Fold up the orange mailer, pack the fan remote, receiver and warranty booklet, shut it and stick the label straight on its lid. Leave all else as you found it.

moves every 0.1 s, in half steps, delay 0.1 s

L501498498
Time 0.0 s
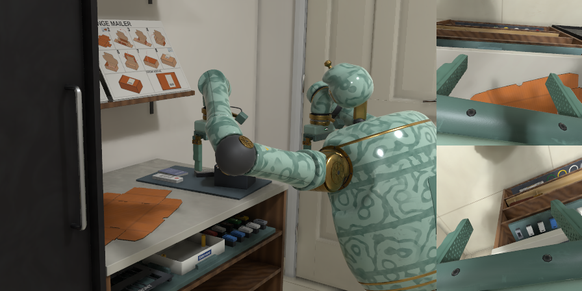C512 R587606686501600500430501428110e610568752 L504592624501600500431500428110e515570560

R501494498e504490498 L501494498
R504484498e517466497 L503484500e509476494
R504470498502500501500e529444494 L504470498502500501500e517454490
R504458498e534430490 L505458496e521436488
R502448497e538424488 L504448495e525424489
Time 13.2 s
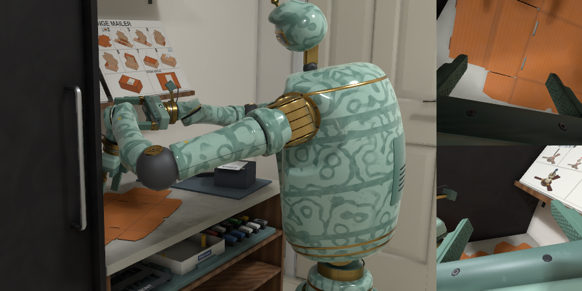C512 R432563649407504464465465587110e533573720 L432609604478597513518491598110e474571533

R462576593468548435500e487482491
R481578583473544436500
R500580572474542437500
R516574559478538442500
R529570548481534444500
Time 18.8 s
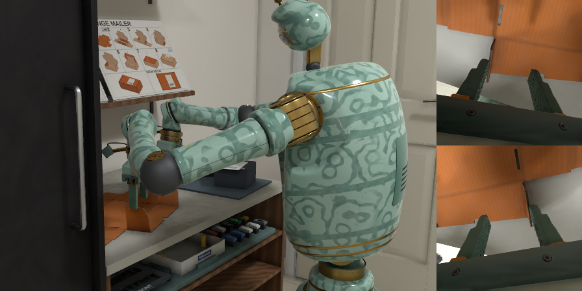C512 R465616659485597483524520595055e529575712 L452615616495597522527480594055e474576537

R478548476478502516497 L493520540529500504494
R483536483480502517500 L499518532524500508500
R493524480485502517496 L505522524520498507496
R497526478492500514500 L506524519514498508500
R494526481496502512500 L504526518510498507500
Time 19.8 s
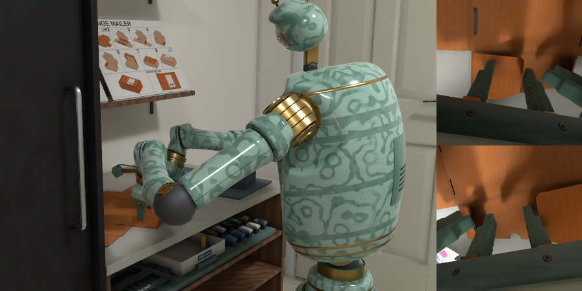C512 R460628648463587468518541589039e537592710 L453627629483587547530459586041e483591534

R513470539535512523500 L489470457482488539497
R519484549540512524500e514502518 L490486446477486542500
R522496551541512525490 L495498442477486542492
R521504543535512523500 L497502453481488536500
R514506532527510520500 L495504466486492529500
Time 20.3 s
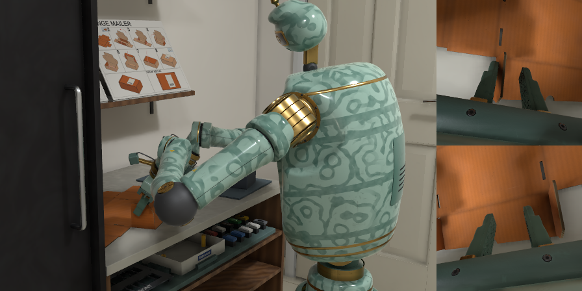C512 R465623659441581502521514597030e541592715 L452623616448580528530486594030e484590529

R507508528524508518500 L493508472488492526500
R505508524521506515492 L492506477490494525492
R505506514513504509500 L498504486493496517500
R502502504506502502478 L501500496498498506478
hold
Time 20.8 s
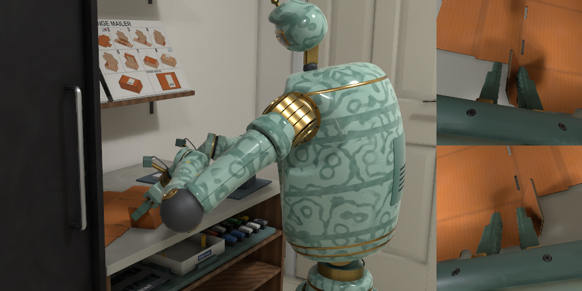C512 R466625665432571518526501597022e543594715 L450624611432571519527500596022e487592529

R500498500500500500500 L501506498498500499500
hold
hold
R500500500
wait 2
R516482495
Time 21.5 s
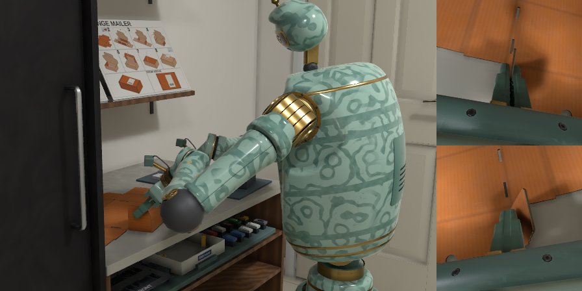C512 R466625665432571518526500597000e543594715 L450623611431570519526500597002e487593529

R534464490
R544456487
R540458489
R525474493
hold
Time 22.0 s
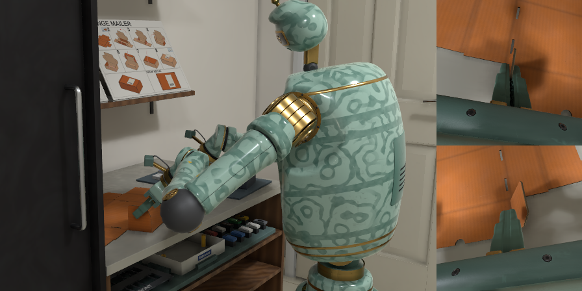C512 R474617663432571518526500597000e544595716 L450623611431570519526500597002e487593529

R501498498
hold
hold
R495498506494498491540
R492494514488498479540
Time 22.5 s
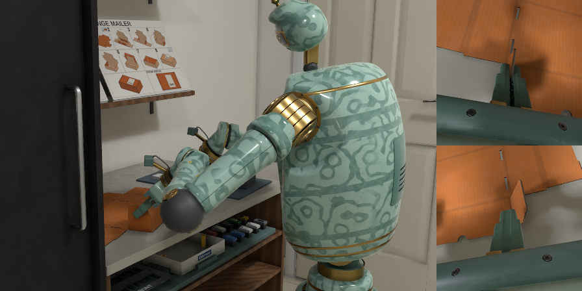C512 R475616663432571518526500597000e543595715 L450623611431570519526500597002e487593529

R489490519482496470540 L500506500
R489490519480496466516
R488496516480496466500
R487506511482498467500
R485520504484498464500
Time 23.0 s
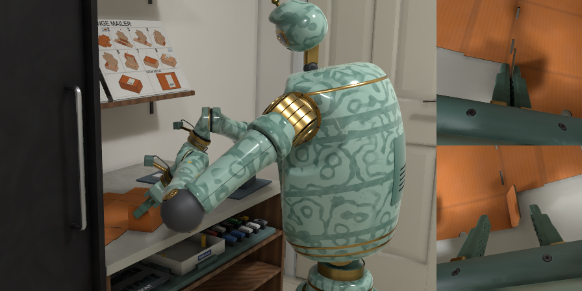C512 R473614667452588505524508597056e541588719 L450623611431570519526500597002e487593529

R483528500485498462500
R484528498489498467500
R488522499492498474500
R491512491495498484500
R493506482496498492500
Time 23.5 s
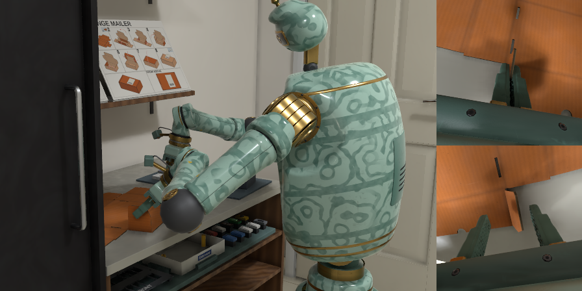C512 R469620667480598494525511596056e535584714 L450623611431570519526500597002e487593529

R490498466490500500500
R489494455480500503500
R488494449475498504500
R488500452473498503494
R484508461476498502500
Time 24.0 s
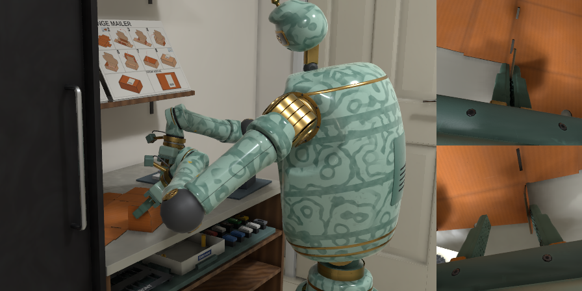C512 R466620658482597481525523594056e532586710 L450623611431570519526500597002e487593529

R481518471479498502492
R485524477482498501500
R491528479484498501496
R494528481488498499500
R496526482493500500500
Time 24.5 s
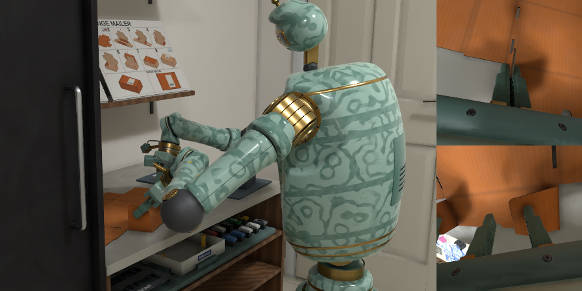C512 R462625651482591463522540589040e533592705 L450623611431570519526500597002e487593529

R499522487496500499500
R500518493
R501512498
R501506498
hold
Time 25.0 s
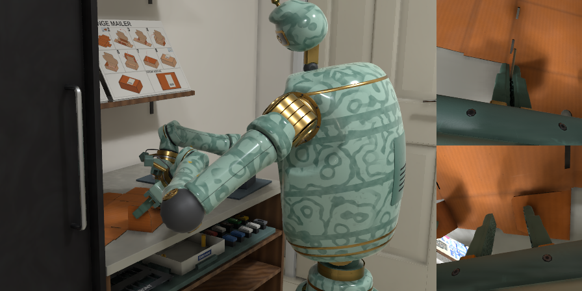C512 R462629648483590459522544587040e534594703 L450623611431570519526500597002e487593529

hold
R501514498
R501522498 L502506501499502494534
L505498506501504481500
L509486514503506465540
R501520498 L511478525507508456520
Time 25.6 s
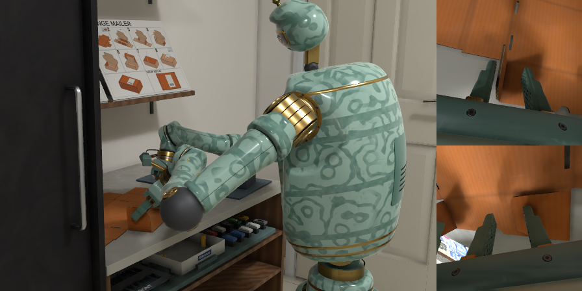C512 R462630648482590460522543587039e534594703 L451622612440578521528495596050e485590529

L512480534514510451500
L512486541519512450500
L511492545520512453494e491496513
L502504541518510461500
L494516532516508472494
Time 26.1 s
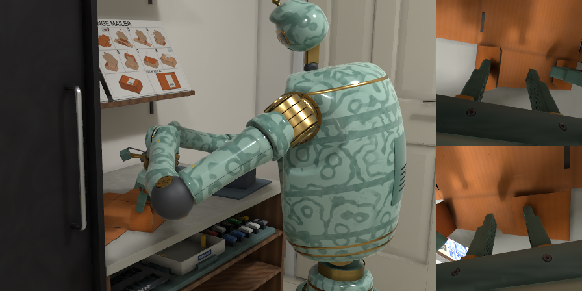C512 R462630648482590460522543587039e534594702 L454619621475590536530472591051e481587532

L494526525515506483500
L499530522513502492496
L503530520510502497500
L504528518506500499500
L503522512503500500500
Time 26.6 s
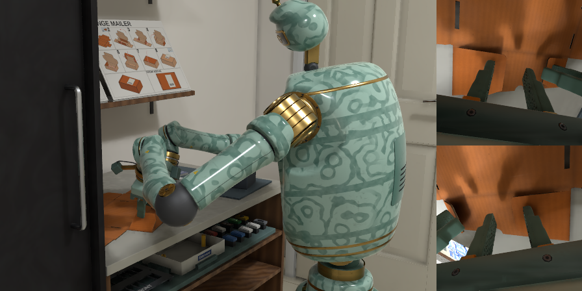C512 R462630648482590460522543587039e534594702 L454626628487587547530458586041e483592535

L501516508
L499510504
hold
hold
R500498507510504510500e509510504 L496490495499496512500
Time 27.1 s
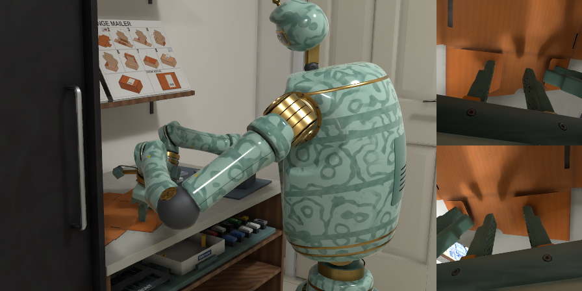C512 R462630648482590460522543587039e534594702 L454628629487587547530458586041e484593536

R497478518523508522500 L492476484494494525500
R502464531532510531500 L491466471490490535500
R508460536535510533497 L493466462483488540497
R512478534532508528500 L495482452479488542500
R515492531526506522500 L496498445478488541491
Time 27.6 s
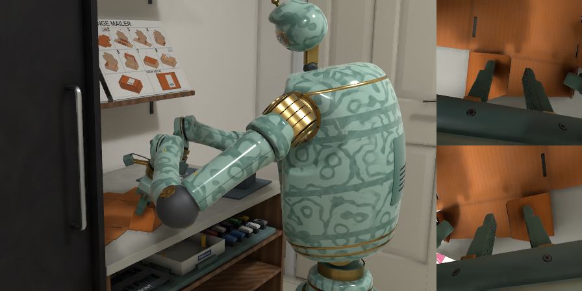C512 R462623654461590484521526594037e537594707 L453622623461584537532475591037e484592533

R517502527523506517500 L494506454481488536500
R516504526523506517493 L495506466486490529500
R513506527523506522500 L493508475488492526500
R508506526526506526500 L495508476490494525500
R507508525526508529500 L496504485494496515500
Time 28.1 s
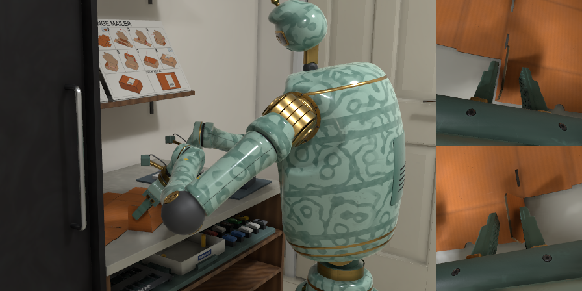C512 R466624662444583505523510597030e542596712 L451624612435573521528497596030e487594530

R506506522524508528492 L499502494498498506492
R505504514516504519500
hold
R502500501502500501500
R500500500500500500478 L501500498500500500478
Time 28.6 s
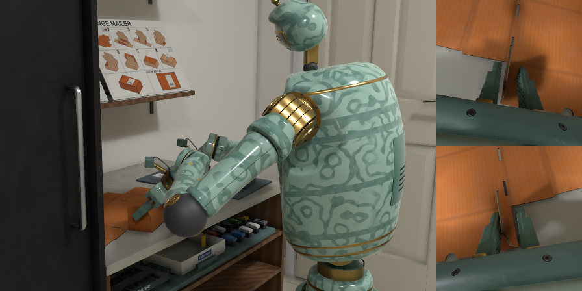C512 R467625665432571518526500596022e546600713 L451624611431570519526500596022e488595529

hold
R500500500
L502500501
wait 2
R497498500497502483500 L496498499495502484500
R495494496491504469500 L490494497491504469500
